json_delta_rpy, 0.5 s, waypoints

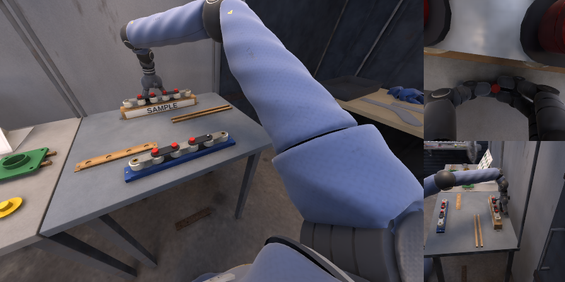R 1010 -87 4, 10 1 -99, -9 100 0, 9, tips 0 -18 158, 15 15 160, -15 13 160. Base. Camera 134 -40 384, 69 -33 -64, -43 -90 0

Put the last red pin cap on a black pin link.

{"arm": {"position": {"x": 0.5, "y": -0.5, "z": 11.7}, "grip": 0.00, "thumb": {"thumb_x": 0.0, "thumb_y": 2.6, "thumb_z": -1.0}, "index": {"index_x": 0.0, "index_y": -3.0, "index_z": -1.0}, "middle": {"middle_x": 0.0, "middle_y": -2.0, "middle_z": -1.0}}, "base": {"forward": 0.1, "left": 0.1, "turn_left": 0.0}}
